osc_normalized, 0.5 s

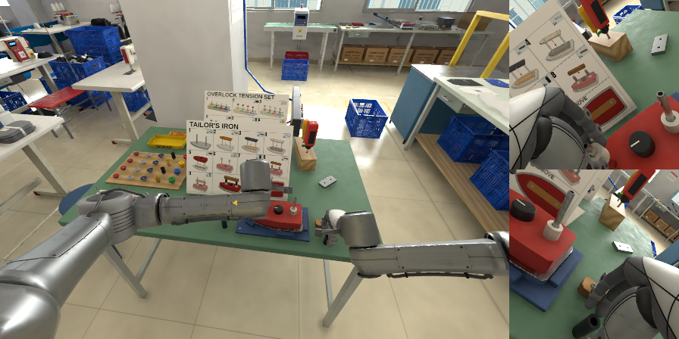R 593 -171 40, 0 0 -100, 100 0 0, 33, tips 14 26 134, 26 76 135, 6 75 135, -11 44 71. L 662 50 109, 0 0 -100, -100 0 0, 15, tips 16 -33 134, 26 -63 135, 7 -65 135, -11 -46 61. Base. Head 8 40. Camera 141 11 689, 75 11 -65, 14 -99 0

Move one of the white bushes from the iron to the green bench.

[0.104, 0.166, 0.419, 0.000, 0.000, 0.000, 0.27, 0.002, -0.014, 0.000, 0.000, 0.010, 0.000, 0.000, 0.015, 0.000, 0.000, 0.000, 0.000, 0.023, 0.076, 0.327, 0.000, 0.000, 0.000, 0.99, 0.000, -0.001, -0.001, 0.000, 0.000, 0.000, 0.000, 0.000, 0.000, 0.000, 0.000, 0.000, 0.000, 0.000, 0.000, 0.000, 0.000]
